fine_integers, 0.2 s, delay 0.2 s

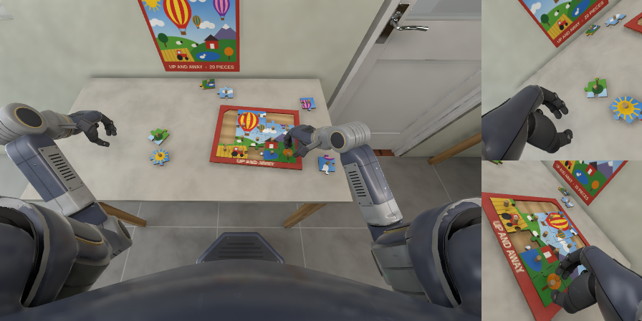R 447 -183 58, -3 5 -100, 90 43 -1, 25, tips 15 27 124, 23 67 126, 6 67 125, -10 40 64, -21 39 58. L 444 426 136, 0 0 -100, -100 0 0, 26, tips 15 -26 124, 24 -68 125, 6 -67 125, -10 -40 66, -21 -40 59. Base. Head 0 62. Camera 97 1 636, 47 0 -88, 0 -100 0
44682,-18333,5767,-16440,-26099,-405,2524,1479,2695,12406,2333,6736,12558,633,6701,12488,-974,4019,6410,-2122,3872,5836,44410,42625,13597,22151,-22233,8,2629,1457,-2635,12405,2384,-6778,12547,617,-6749,12507,-1008,-3991,6612,-2109,-3956,5945,0,0,0,7,10816

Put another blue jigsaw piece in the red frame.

43100,-25068,6920,-13750,-27865,-236,2618,1487,2660,12410,2331,6752,12557,630,6715,12486,-979,3990,6551,-2073,3861,5876,44398,42595,13615,22152,-22235,0,2647,1464,-2615,12407,2383,-6813,12546,613,-6715,12506,-1016,-3982,6596,-2076,-3958,5962,-6,0,1,9,10812
